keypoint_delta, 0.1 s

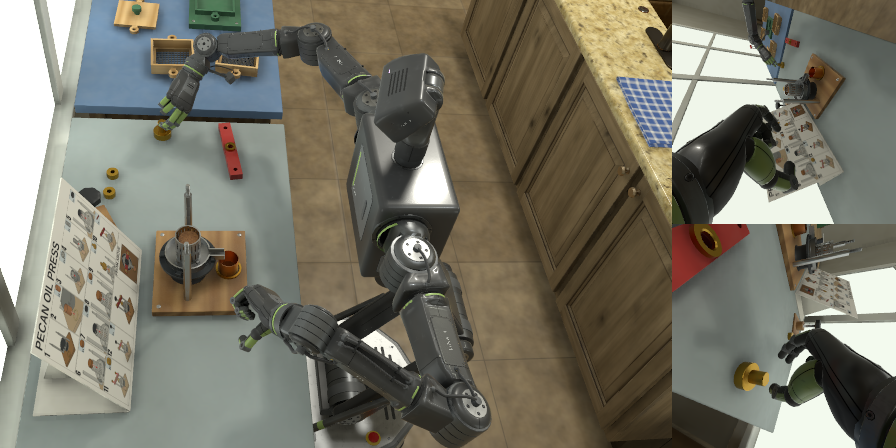R -265 1368 1451, -63 78 -8, 11 -1 -99, 42, tips 15 18 124, 23 75 125, 6 75 125, -10 40 66, -21 39 60. L -10 1155 691, -62 78 -7, 11 1 -99, 33, tips 15 -14 109, 16 -81 110, 6 -43 74, -10 -40 66, -21 -39 60. Base. Camera 1447, 11 77 63, 99 -15 0

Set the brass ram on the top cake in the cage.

R494511512501500497499501506t500500500i500500500m500499500r500500500l500500500 L500500500500500496499500505t500500500i500500501m500500499r500500500l501500499 B500500500
